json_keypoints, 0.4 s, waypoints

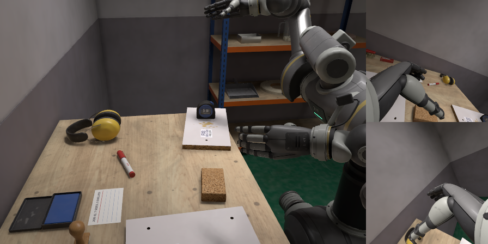R 558 -242 1309, 92 26 -29, 29 -95 6, 81, tips 13 -10 103, 18 89 104, 3 90 105, -11 90 102, -24 88 86. L 560 242 1131, 21 -91 -37, -98 -18 -12, 81, tips 13 10 103, 17 -89 104, 3 -77 105, -11 -83 103, -23 -86 87. Camera 786 766 1430, -11 -88 -45, -99 12 0
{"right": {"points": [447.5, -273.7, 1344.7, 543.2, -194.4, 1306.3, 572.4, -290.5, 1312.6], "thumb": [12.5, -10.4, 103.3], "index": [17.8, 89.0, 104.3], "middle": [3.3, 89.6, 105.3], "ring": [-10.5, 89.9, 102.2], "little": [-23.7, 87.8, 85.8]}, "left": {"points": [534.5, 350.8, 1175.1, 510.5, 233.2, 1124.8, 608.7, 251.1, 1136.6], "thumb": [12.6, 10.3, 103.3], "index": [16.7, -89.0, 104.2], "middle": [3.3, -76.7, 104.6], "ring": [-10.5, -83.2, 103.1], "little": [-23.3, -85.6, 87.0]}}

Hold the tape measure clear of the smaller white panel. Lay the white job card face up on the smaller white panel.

{"right": {"points": [447.2, -273.6, 1345.3, 542.8, -194.4, 1306.7, 572.1, -290.5, 1313.0]}, "left": {"points": [534.3, 350.9, 1175.5, 520.4, 235.1, 1126.5, 598.5, 249.4, 1135.7], "index": [13.6, -89.0, 104.3], "middle": [5.5, -36.4, 63.2], "ring": [-8.4, -34.1, 56.6], "little": [-17.7, -33.1, 50.8]}}
